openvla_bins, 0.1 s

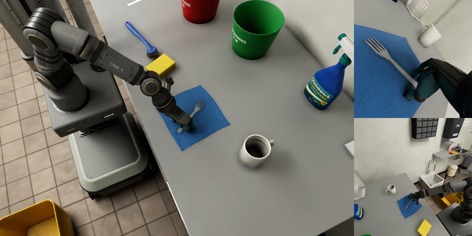R 22 31 943, 5 49 87, 81 49 -32, 11, tips 14 22 90, 15 56 91, 5 36 62. Camera 842, -2 -48 -88

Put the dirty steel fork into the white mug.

128 128 128 128 128 128 32 128 130 128 128 126 128 128 128 128
